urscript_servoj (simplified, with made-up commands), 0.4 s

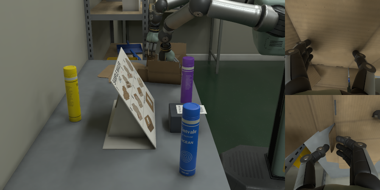R joints 107 10 -128 58 -64 27 52, 710 -160 80, 12 -1 -99, 3 100 0, 17, tips 0 -18 144, 23 18 146, 0 17 146, -23 17 146. L joints 105 9 -126 80 -42 28 -12, 584 -21 23, -6 -29 -96, 100 -2 -5, 112, tips 0 66 145, 23 -64 147, 0 -63 147, -23 -64 147. Torso joints 653. Base. Camera 378 1672 624, 19 -89 -40, -98 -20 -1
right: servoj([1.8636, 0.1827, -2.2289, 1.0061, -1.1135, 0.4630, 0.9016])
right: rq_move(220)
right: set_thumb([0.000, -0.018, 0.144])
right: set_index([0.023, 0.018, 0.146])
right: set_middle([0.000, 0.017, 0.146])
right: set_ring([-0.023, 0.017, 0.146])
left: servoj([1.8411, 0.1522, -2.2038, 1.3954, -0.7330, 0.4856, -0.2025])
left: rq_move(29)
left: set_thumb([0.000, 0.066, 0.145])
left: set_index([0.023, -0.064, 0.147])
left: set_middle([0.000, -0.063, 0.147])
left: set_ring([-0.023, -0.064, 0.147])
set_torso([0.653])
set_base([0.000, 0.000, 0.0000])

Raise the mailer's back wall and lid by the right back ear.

right: servoj([1.8299, 0.1679, -2.2316, 0.9782, -1.0973, 0.4542, 0.9013])
right: rq_move(218)
right: set_thumb([0.000, -0.019, 0.145])
right: set_index([0.023, 0.017, 0.147])
right: set_middle([0.000, 0.017, 0.147])
right: set_ring([-0.023, 0.017, 0.147])
left: servoj([1.8100, 0.1387, -2.2164, 1.3636, -0.7239, 0.4867, -0.2156])
left: rq_move(28)
